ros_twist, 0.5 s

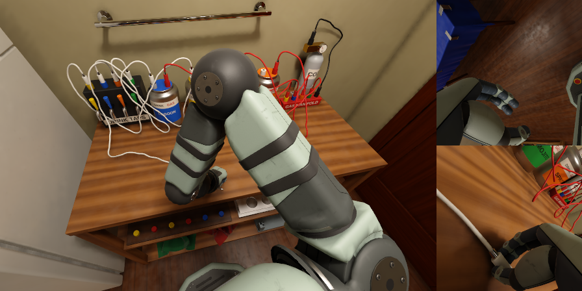R 389 -165 12, -4 -4 -100, 56 -83 1, 11, tips 13 28 104, 20 52 105, 5 51 106, -8 34 54. L 119 439 251, -32 -70 -63, 40 -71 58, 26, tips 13 -20 104, 20 -59 105, 5 -59 105, -8 -34 56. Base. Head -27 50. Camera 121 -34 583, 57 -30 -77, -46 -89 0

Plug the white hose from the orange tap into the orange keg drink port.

right_twist: {linear: {x: 0.000, y: -0.001, z: 0.062}, angular: {x: -0.01, y: 0.00, z: 0.00}}
right_gripper: {position: 0.000}
right_thumb: {thumb_x: 0.000, thumb_y: 0.006, thumb_z: -0.003}
right_index: {index_x: -0.001, index_y: -0.004, index_z: -0.001}
right_middle: {middle_x: 0.000, middle_y: -0.003, middle_z: -0.001}
right_ring: {ring_x: 0.000, ring_y: 0.000, ring_z: -0.005}
left_twist: {linear: {x: 0.000, y: 0.000, z: 0.000}, angular: {x: 0.00, y: 0.00, z: 0.00}}
left_gripper: {position: 0.026}
left_thumb: {thumb_x: 0.000, thumb_y: 0.000, thumb_z: 0.000}
left_index: {index_x: 0.000, index_y: 0.000, index_z: 0.000}
left_middle: {middle_x: 0.000, middle_y: 0.000, middle_z: 0.000}
left_ring: {ring_x: 0.000, ring_y: 0.000, ring_z: 0.000}
cmd_vel: {linear: {x: 0.000, y: 0.000}, angular: {z: 0.000}}
head: {pan: 0.00, tilt: 0.00}
